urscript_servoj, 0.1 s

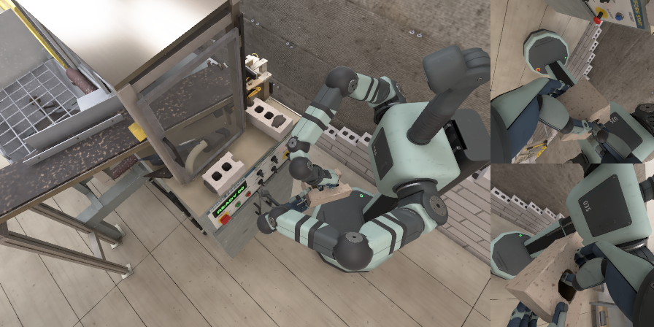R joints 136 -12 43 82 -41 -86 -112, 325 86 1101, -4 14 -99, -97 -26 0, 13, tips 13 25 104, 19 52 105, 4 51 106, -8 37 46. L joints 118 29 45 87 42 -89 19, 379 100 1084, -80 -57 19, 17 10 98, 61, tips 13 -3 104, 18 -78 105, 3 -76 105, -11 -79 102. Torso joints 758. Camera 523 471 2043, 7 -46 -88, -100 1 -9
servoj([2.3710, -0.2148, 0.7421, 1.4265, -0.7234, -1.4923, -1.9532]) # right
rq_move(213) # right
set_thumb([0.013, 0.025, 0.104]) # right
set_index([0.019, 0.052, 0.105]) # right
set_middle([0.004, 0.051, 0.106]) # right
set_ring([-0.008, 0.037, 0.046]) # right
servoj([2.0547, 0.5058, 0.7894, 1.5263, 0.7393, -1.5547, 0.3351]) # left
rq_move(61) # left
set_thumb([0.013, -0.003, 0.104]) # left
set_index([0.018, -0.078, 0.105]) # left
set_middle([0.003, -0.076, 0.105]) # left
set_ring([-0.011, -0.079, 0.102]) # left
set_torso([0.758])

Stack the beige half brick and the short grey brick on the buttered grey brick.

servoj([2.3760, -0.2218, 0.7267, 1.4344, -0.7386, -1.4772, -1.9536]) # right
rq_move(255) # right
set_thumb([0.014, 0.053, 0.091]) # right
set_index([0.018, 0.038, 0.100]) # right
set_middle([0.004, 0.038, 0.099]) # right
servoj([2.0383, 0.5056, 0.7876, 1.5266, 0.7260, -1.5416, 0.3377]) # left
rq_move(109) # left
set_thumb([0.014, -0.036, 0.100]) # left
set_index([0.017, -0.058, 0.105]) # left
set_middle([0.003, -0.067, 0.104]) # left
set_ring([-0.010, -0.073, 0.102]) # left
set_torso([0.784])
